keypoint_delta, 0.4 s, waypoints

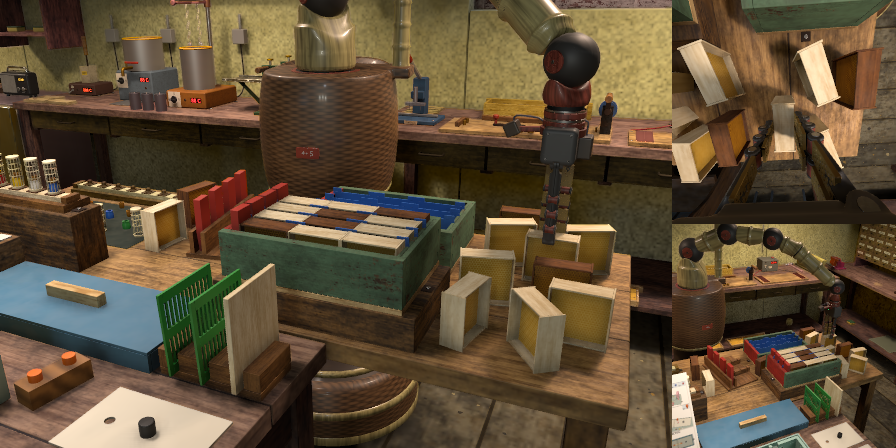R 359 372 962, -1 100 0, 43 0 90, 31. Base. Camera 1211, -1 35 94, 100 2 0

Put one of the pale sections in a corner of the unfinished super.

R489398503501501505498501496
